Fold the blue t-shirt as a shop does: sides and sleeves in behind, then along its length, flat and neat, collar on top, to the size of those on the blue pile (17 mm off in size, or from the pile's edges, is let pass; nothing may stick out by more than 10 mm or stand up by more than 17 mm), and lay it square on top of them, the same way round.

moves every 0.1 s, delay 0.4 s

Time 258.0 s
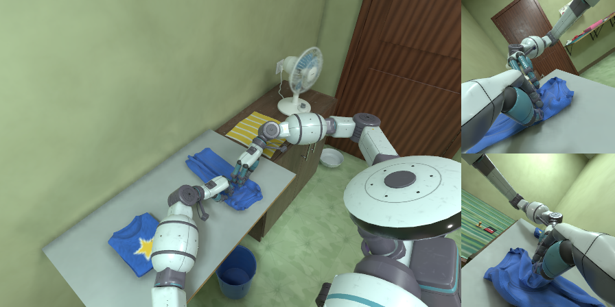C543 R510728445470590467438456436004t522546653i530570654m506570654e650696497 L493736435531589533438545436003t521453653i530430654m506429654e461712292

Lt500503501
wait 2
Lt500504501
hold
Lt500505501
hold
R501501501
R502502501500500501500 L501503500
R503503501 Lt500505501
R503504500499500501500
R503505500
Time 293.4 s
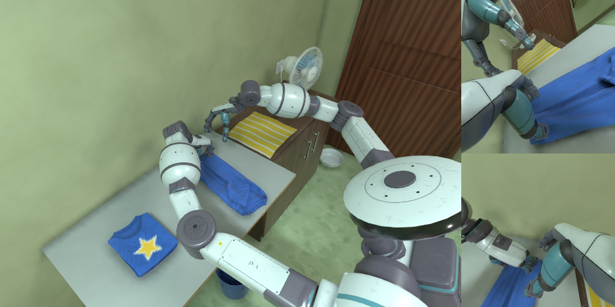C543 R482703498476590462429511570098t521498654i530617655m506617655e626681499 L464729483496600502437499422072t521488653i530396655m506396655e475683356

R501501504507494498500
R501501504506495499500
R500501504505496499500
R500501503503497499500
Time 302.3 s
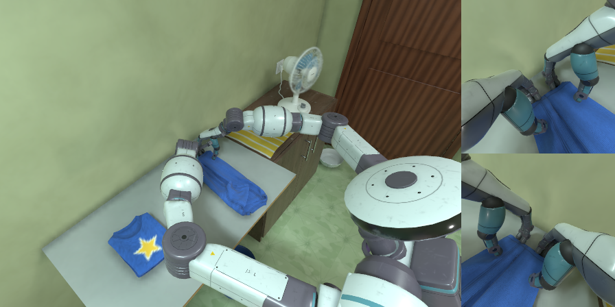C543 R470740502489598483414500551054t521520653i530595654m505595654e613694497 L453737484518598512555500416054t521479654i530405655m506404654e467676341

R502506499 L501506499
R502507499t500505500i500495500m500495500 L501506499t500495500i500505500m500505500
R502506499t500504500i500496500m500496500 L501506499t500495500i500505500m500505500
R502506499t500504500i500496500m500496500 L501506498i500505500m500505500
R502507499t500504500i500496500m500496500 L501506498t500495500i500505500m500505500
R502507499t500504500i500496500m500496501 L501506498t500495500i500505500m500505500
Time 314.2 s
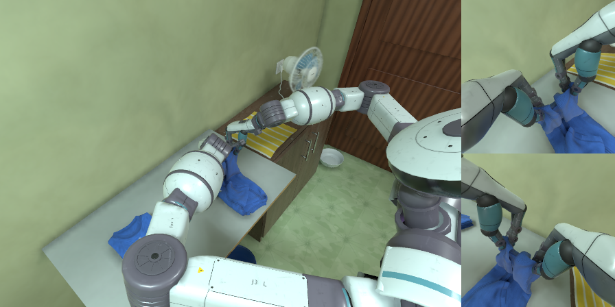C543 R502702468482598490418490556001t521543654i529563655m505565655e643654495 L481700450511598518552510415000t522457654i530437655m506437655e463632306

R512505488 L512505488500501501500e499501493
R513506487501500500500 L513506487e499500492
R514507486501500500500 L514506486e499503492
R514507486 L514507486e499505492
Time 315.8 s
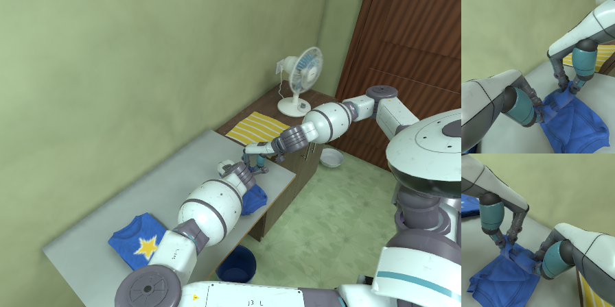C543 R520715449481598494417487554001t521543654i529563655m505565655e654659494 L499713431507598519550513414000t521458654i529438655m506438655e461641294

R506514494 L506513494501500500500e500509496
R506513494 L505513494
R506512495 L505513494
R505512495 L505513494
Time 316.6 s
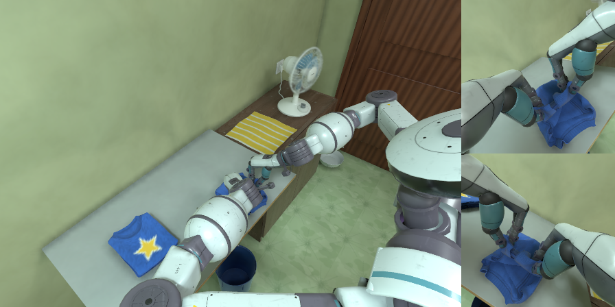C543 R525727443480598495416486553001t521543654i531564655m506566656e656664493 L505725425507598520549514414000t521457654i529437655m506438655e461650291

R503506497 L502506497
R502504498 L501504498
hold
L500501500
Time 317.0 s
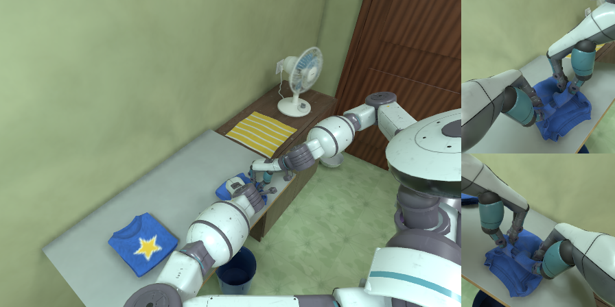C543 R527731442480598495416486553001t521543654i531564655m506566656e657666492 L506729424507598520549514414000t521457654i529437655m506438655e462653290

hold
hold
hold
hold
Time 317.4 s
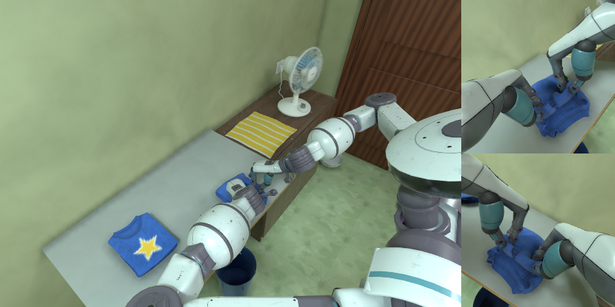C543 R527732441480598495416486553001t521543654i531564655m506566656e657667492 L507730423507598520549514414000t521457654i529437655m506438655e462655290

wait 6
R500499501 L500498501
R499497502 L499496502e499492503
R497493503e500493501 L497493503e498489504
R496490505 L495490505499501500500e499490502
R494486506500499501500 L493486506e499488502
R493485507 L493485507
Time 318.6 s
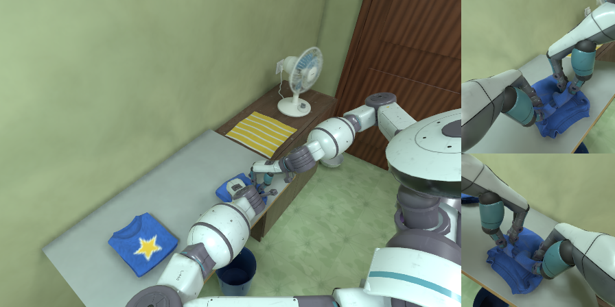C543 R527732441480598495416486553001t521543654i531564655m506566656e657667492 L507730423507598520549514414000t521457654i529437655m506438655e462655290

R492482509499500500500 L492483509500500501500
R491482510 L491482510
R490481510 L489481510
R489481510 L489481510e500483505
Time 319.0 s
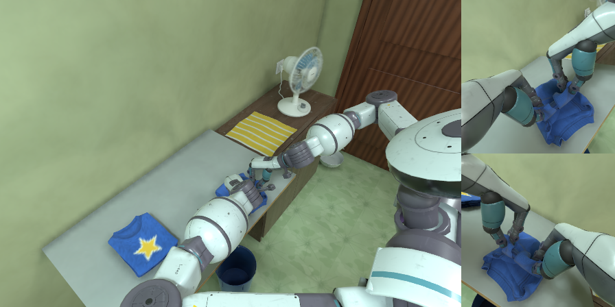C543 R525727443480598494416486552001t521543654i531564655m506566656e657664493 L505725425507598519548513414000t521457654i529437655m506438655e461650291

R489481511 L489481511
R489481512 L489482512
R489483512499500500500 L489483513499500499500
R488484513 L487484513
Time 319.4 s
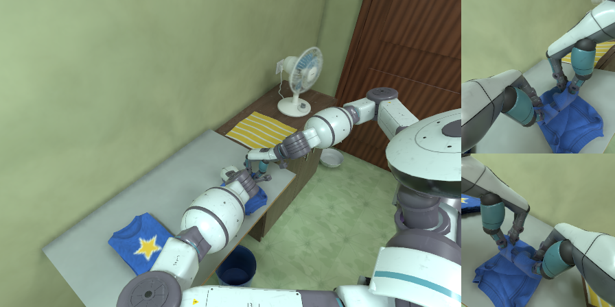C543 R521719447480598494416486553001t521543654i531564655m506566656e655661493 L501717430507598519548514414000t521457654i529437655m506438655e461645293

R487486513499501499500 L487485513
R487487513 L487487513500499500500e501489508
R486488513e491493502 L486489513500499499500e502489509
R487491515500500499500 L486491514499499499500
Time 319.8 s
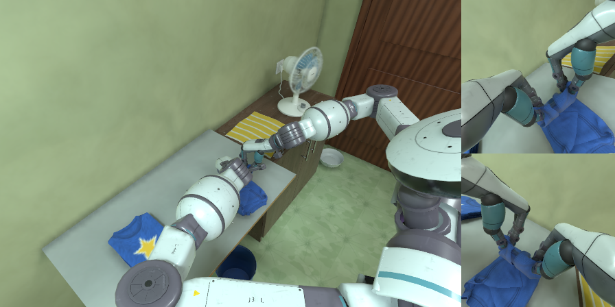C543 R516712453480598493416487553001t521543654i531564655m506566656e653658494 L496710435508598518548512413000t521457654i529437655m506438655e461639296

R486493515499500499500 L485494515
R485495515499501499500 L485496516499499499500
R485497516499501499500 L485498516
R485500517499500499500 L485500516499500499500e502497513
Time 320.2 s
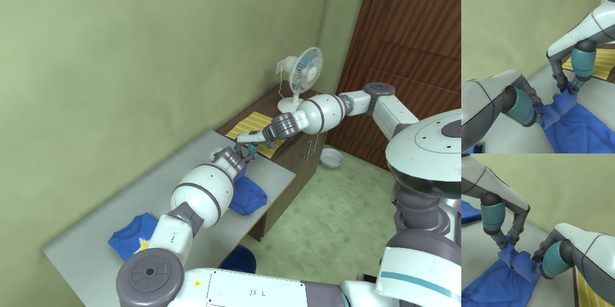C543 R510707458481598492416488554001t521543654i531564655m506566656e650656495 L490705441509598518549511414000t521457654i529437655m506438655e462634299

R485503517499500499500 L485502516499500499500e503497516
R485504516499500499500t502521493i498486494 L485503517499500499500t502480494i500514495e503498516
R485505516499500499500t502524492i498484494m501491496 L485506516499500499500t502477492i499516494m501507496
R486507515498500499500t503527490i498482493m501490495 L486508515499500499500t502480494i499514495m501506497
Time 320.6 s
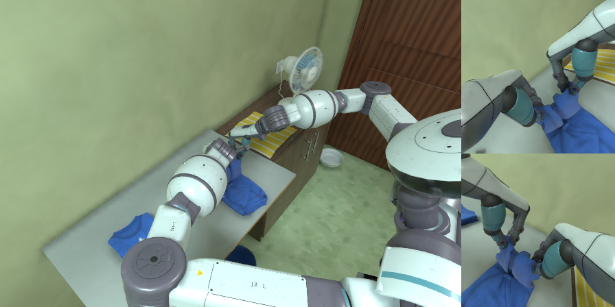C543 R504705465483598491417491555001t521543654i531563655m506566656e645655495 L484703447510598516550509414000t521457654i529437655m506438655e463633305

R487506514t502521493i499486494m501493496 L486506514499500499500
R488506512499500499500 L488506513499500499500
R490506511t502520493i499487495 L490506510t502481494i499512495
R492505509t502519494i498487495 L492505508500500500500
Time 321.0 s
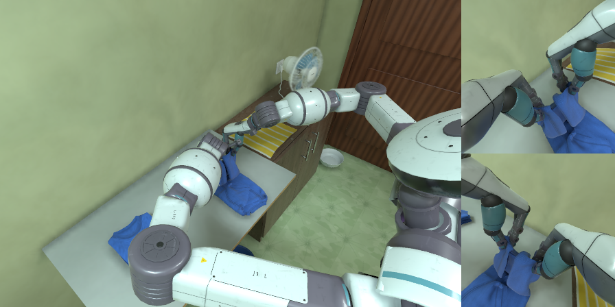C543 R498707472485598489416494555001t521543654i530564655m506565656e640655495 L478705454512598514550506414000t521457654i529438655m506438655e464632311

R495504506499500500500 L495504506500500500500
R497502503m500493497 L497502504m500506497
R500500501500500500500 L499500500
R502499498 L501498498
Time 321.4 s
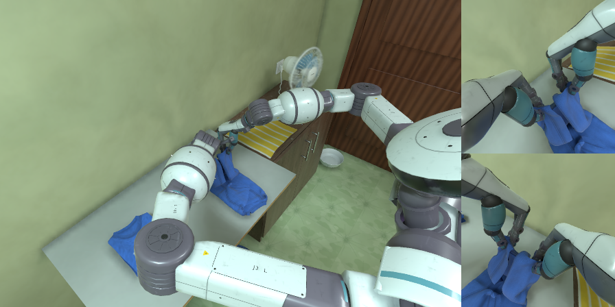C543 R493710477487598487416496555001t521543654i531564655m506566655e636656495 L473708459513598512550504414000t521457654i530437655m506438655e465635316

R504497495501500501500 L504497495
R506496493 L507496492e499493494
R509495491501500501500 L508495490501500501500
R510494490501500501500 L509494490502500502500
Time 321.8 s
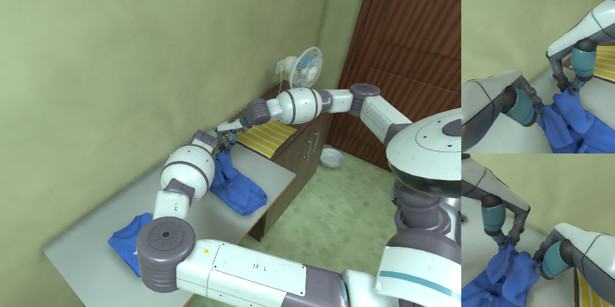C543 R492711478487598486416496555001t521543654i530564655m506565655e635657495 L472709461513598512550504414000t521457654i530437655m506438655e465636318

R511495488502500501500 L511495488
R511495488 L511495488501500501500
R512497488501500501500 L511496487
R512497487501500501500 L512497487501500501500
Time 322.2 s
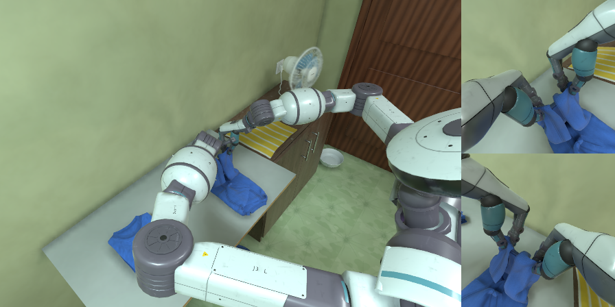C543 R495709475485598487416494554001t521543654i530564655m506565655e637657495 L475707457512598513550505414000t521457654i530437655m506438655e465634315

R512498487 L512498487t502480494i499514495e498496488
R511499488501500500500e508496501 L512499488t501482494i499513495
R511501489501500501500 L511501488500500501500
R511502489 L510501489501500501500
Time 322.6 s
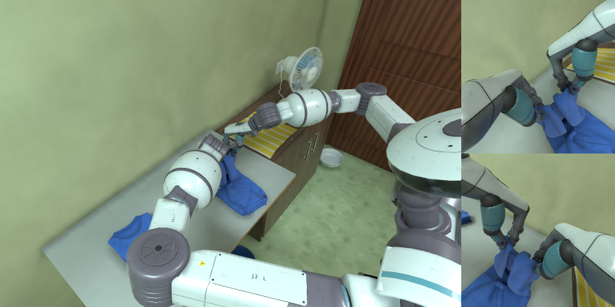C543 R500707470483598490417492555001t521543654i530564655m506565655e641656495 L479705452511598515551508414000t521457654i530437655m506438655e464634310

R511504489 L511504489
R510504489500500500500 L510505489
R510506490501500500500 L510507489
R511508490 L510508489500501501500
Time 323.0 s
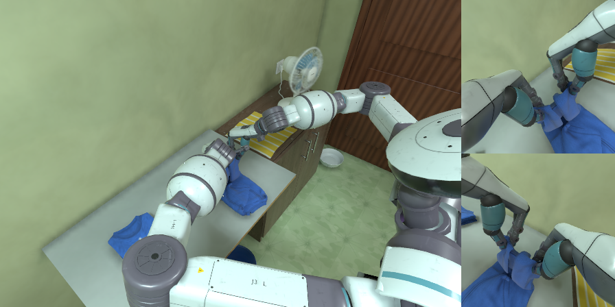C543 R505707465482598491417489555001t521543654i530564655m506565655e645655495 L484705447509598517550510414000t521457654i531437655m506438655e463633306

R510509490 L510508490e499504494
R510510490500500500500 L511509489e499504494
R510511490501499501500 L510511489501500500500e499506493
R510512490 L510512490
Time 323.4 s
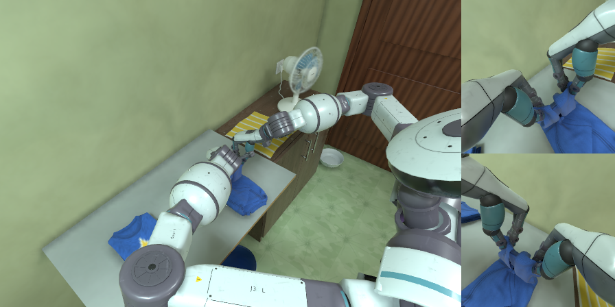C543 R509709460481598492417489555001t521543654i530564655m506566655e648656495 L489707442509598517550511414000t521457654i530437655m506438655e462635302

R510513490 L510512490501501501500
R510514490501500500500 L510513490
R510514490501499501500 L509514490
R509514491 L509514490501501501500
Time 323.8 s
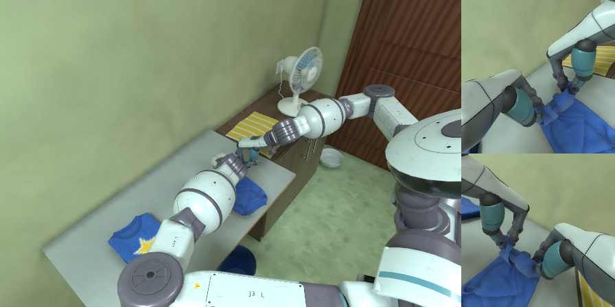C543 R513713456481598493417487554001t521543654i530564655m506566655e651658494 L493711438508598518550512414000t521457654i530437655m506438655e462638299

R508514492501499501500t502521493i499486494e505502499 L508514491
R507514492t502519494i499487495 L507514492
R507514493501500501500 L506514493501500501500
R506514494 L506515493e500510496
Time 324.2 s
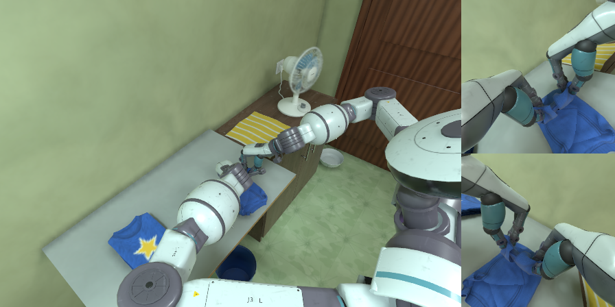C543 R517719451480598494416486553001t521543654i530564655m506566655e653661494 L497717434507598519549513414000t521457654i530437655m506438655e461642296

R505512495501500501500 L506513494501501501500
R505511495 L505511495
R504511496501500501500 L504510496501500501500
R503509497 L503509497
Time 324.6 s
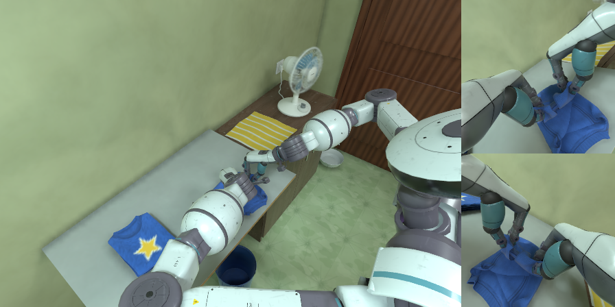C543 R520725448478598495416484552001t521543654i529564655m506565655e655663493 L500723430505598521548516414000t522457654i530437655m506438655e461648294

R503509498 L502508498
R502507499501500500500 L501506498
R501505499 L501505498
R500503499 L501503499
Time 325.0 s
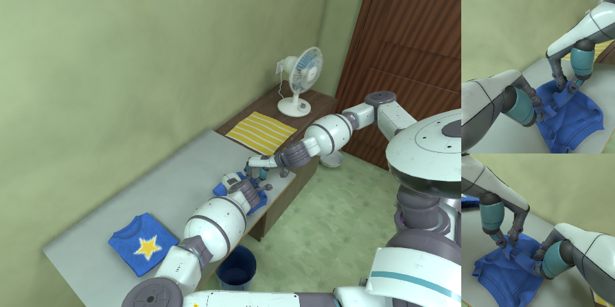C543 R522729446477597496417482552001t521543654i529564655m506565655e656665493 L502728428504597522548517414000t522457654i530437655m506438655e462652292

L501501500500500501500
hold
hold
hold
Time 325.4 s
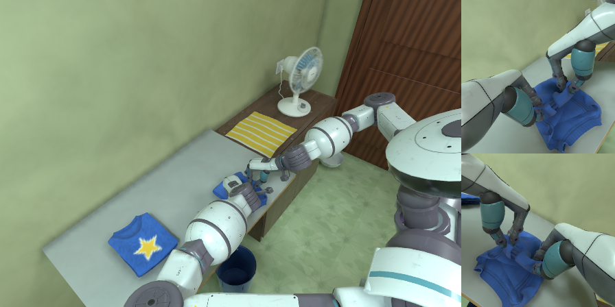C543 R523732446477597497417482552001t521543654i529564655m506565655e656667492 L503730428504597522548518414000t522457654i530437655m506438655e462654292

hold
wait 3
L499500500501500500500
hold
L500501499
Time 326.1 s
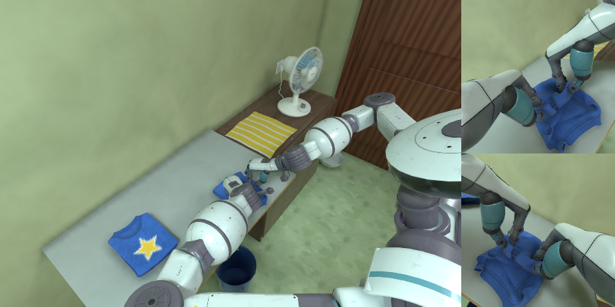C543 R523732446477597497417482552001t521543654i529564655m506565655e656667492 L503730428503597522548518414000t522457654i530437655m506438655e462655292

hold
L500500500
hold
hold
hold
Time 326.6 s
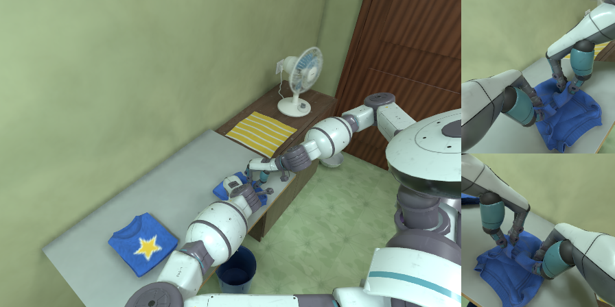C543 R523732445477597497417482552001t521543654i529564655m506565655e656667492 L503730428503597523548519414000t522457654i530437655m506438655e462655292

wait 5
R504501498i500487495 L502501496500500499500i499512495m501505497
R507501496t501510496i500496498m500501498 L504502493499499498500t501490497i499503499m500497499e500498497
R507501496498501499500t501494499i501513501m500513500 L503501493499499498500t500506499i499486501m500487500
R504500498497501498500t500483500i500524500m500518500 L502500496498500498500t500517500i499475500m500475500
R503500498497500497500t500480500i500522500m500522500 L501501497496500497500t500519500i499477500m500478500
R502500498497499496500t500487500i500516499m500514500 L501500498496500496500i500483498m500485499
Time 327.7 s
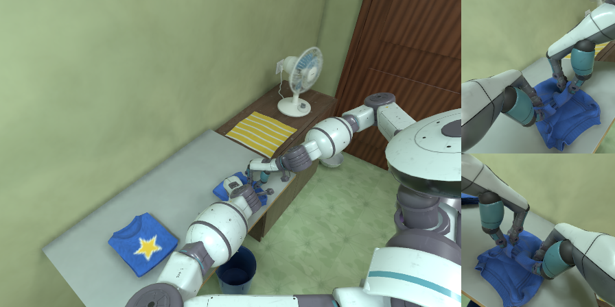C543 R524732445477597497417482552001t521543654i530564655m506566655e656667492 L503731427504597523548518414000t522457654i531437655m506437655e462656291

R503500498496500495500i500506499m500507499 L502499498496500496500t500505500i500494499
R503499498495500495500 L502499497495500496500t500501500m500498500
R503499499495500495500 L502499497495500495500
R503499499495500495500 L502499497495500495500
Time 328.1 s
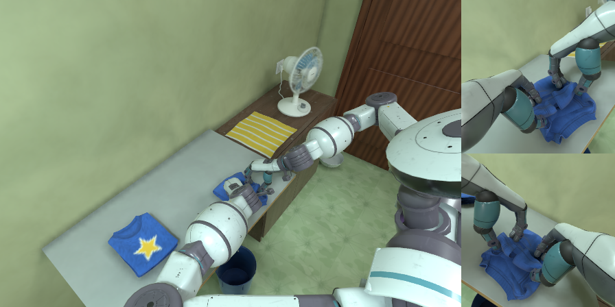C543 R526733444480598494416486553040t521527654i530587656m506587655e657666492 L504731425508598519549513414040t522473654i529413656m506412655e462654291

R503499498495500495500t500501500 L502499497495500495500e499487504
R503498498495500496500 L501498497495500496500
R503498498496500496500 L502498496495500496500
R504498497496500496500 L502498496496500496500
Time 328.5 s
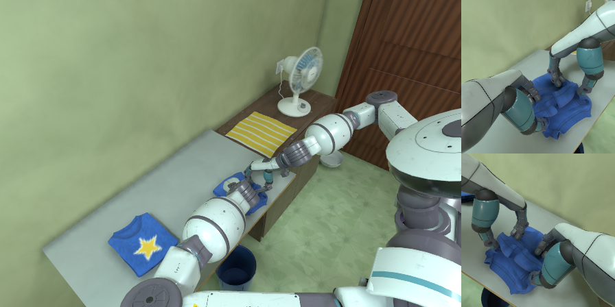C543 R527732443487598487416496554046t521525653i530591655m506591654e657665493 L505730423514598513550504413046t522475653i530409655m506409654e462650292

R504499497496499496500 L502499496497501496500
R504499497497500497500e500494501 L503499496497500497500
R503499498498500498500 L503499497497500498500
R502499498498500498500 L503499498498500498500
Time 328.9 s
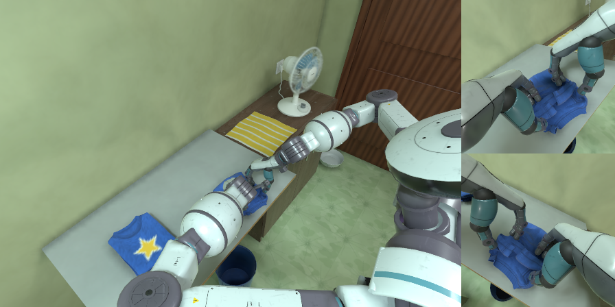C543 R529732441493598480416505554045t521525653i530591655m506591654e656663493 L507730421520598506550495413046t522475653i530409655m506409654e461646293

R503500497498500498500 L503500498498500498500
R502499497498500498500 L502499497498500498500
R502500498 L501499498
hold
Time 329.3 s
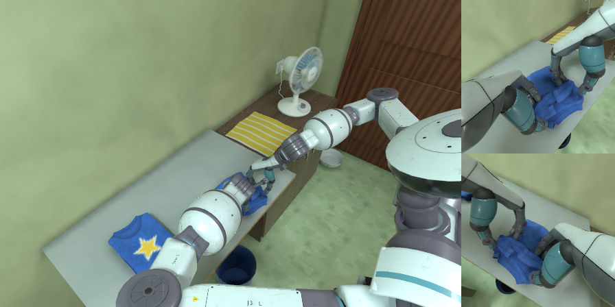C543 R530731440497597476416510553045t521525653i530591655m506591654e656661493 L508729420524597502549489414046t522475653i530409655m506409654e461644293

hold
hold
hold
L500501500499500500500
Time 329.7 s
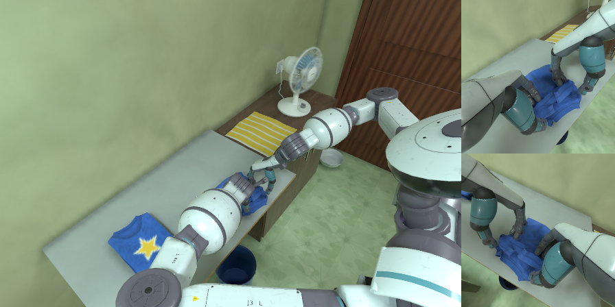C543 R531731439499596474416513553045t521525653i530591655m506591654e656661493 L509729419527596500549487414046t522475653i530409655m506409654e461643293

R500502500499500499500 L500502500499500499500
R500503501498500498500 L500503500498500498500
R499504501497500497500 L499504500497500497500
R499503500497500497500 L500503500497500497500
R500502499498500498500 L500503500498500498500
R502501499499500499500 L501501499499500499500
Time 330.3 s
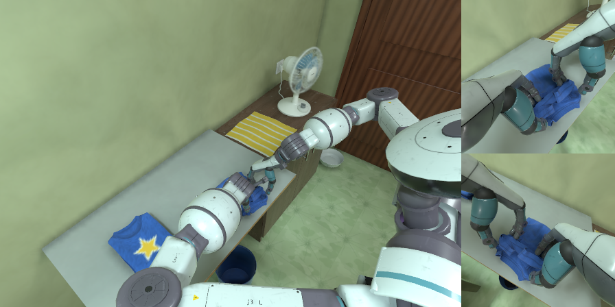C543 R532731439499596473416514553045t521525653i530591655m506591654e656661493 L509729419527596499549486414046t522475653i530409655m506409654e461643294

R503500498499500499500 L503500497499500499500
R504499496 L504499496
R505499494499500499500 L505499495e500496499
R506499494 L506499494499500500500
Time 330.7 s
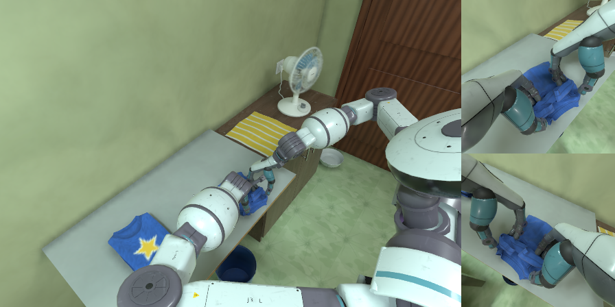C543 R531733439503595470417519552045t521525653i530591655m506591654e655661494 L509731419531595496548481414046t522475653i530409655m506409654e461643295

R506499494 L506498494
R505498495 L505498494
R505497494 L505498494500500499500
R505496494 L506497494
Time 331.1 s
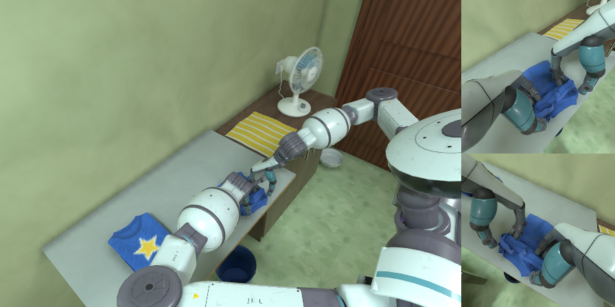C543 R533733437504595468417521552045t521525653i530591655m506591654e655661493 L510731417531595495548479415046t522475653i530409655m506409654e461642295

R506496494 L506496494
R506496495 L505495495
R506496494 L506496495
R506496494 L506496494
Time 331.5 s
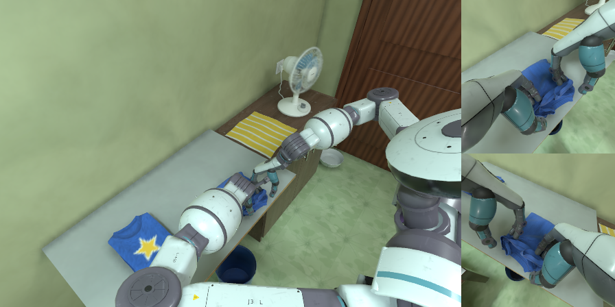C543 R536732435504595468417521552045t521525653i530591655m506591654e657661493 L513730414532595494548479415046t522475653i530409655m506409654e461642293

R505497494501500501500 L505496493501500501500
R505497494 L506496493501500502500
R506496493502500502500 L507497494502500502500
R506496495502500502500 L506496496502500502500e500497497
